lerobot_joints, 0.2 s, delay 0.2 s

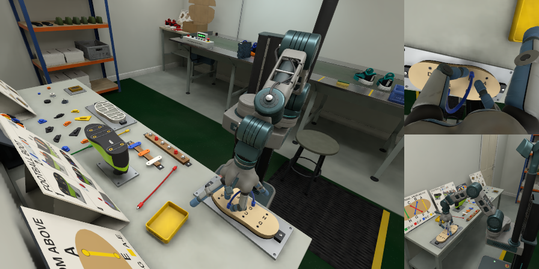R joints -75 73 34 96 5 46 128, 553 154 66, 7 -6 -100, -63 -78 0, 24, tips 0 -21 157, 124 0 138, 0 22 157, -124 0 138. Torso joints 577. Base. Camera 982 288 609, -70 -43 -57, -56 82 7
{"j1.pos": -75.1, "j2.pos": 73.1, "j3.pos": 33.8, "j4.pos": 96.1, "j5.pos": 4.8, "j6.pos": 45.5, "j7.pos": 127.5, "grip.pos": 15, "thumb_x.pos": 0.0, "thumb_y.pos": -21.4, "thumb_z.pos": 157.5, "index_x.pos": 123.8, "index_y.pos": 0.0, "index_z.pos": 138.2, "middle_x.pos": 0.0, "middle_y.pos": 21.6, "middle_z.pos": 157.3, "ring_x.pos": -123.8, "ring_y.pos": 0.0, "ring_z.pos": 138.4, "t1.pos": 577.5, "forward.pos": 0.0, "left.pos": 0.0, "turn_left.pos": 0.0}

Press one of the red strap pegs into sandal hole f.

{"j1.pos": -74.4, "j2.pos": 72.0, "j3.pos": 29.3, "j4.pos": 95.3, "j5.pos": 5.3, "j6.pos": 51.1, "j7.pos": 127.3, "grip.pos": 15, "thumb_x.pos": 0.0, "thumb_y.pos": -21.3, "thumb_z.pos": 157.4, "index_x.pos": 123.9, "index_y.pos": 0.0, "index_z.pos": 138.1, "middle_x.pos": 0.0, "middle_y.pos": 22.0, "middle_z.pos": 157.6, "ring_x.pos": -123.8, "ring_y.pos": 0.0, "ring_z.pos": 138.7, "t1.pos": 577.5, "forward.pos": 0.0, "left.pos": 0.0, "turn_left.pos": 0.0}
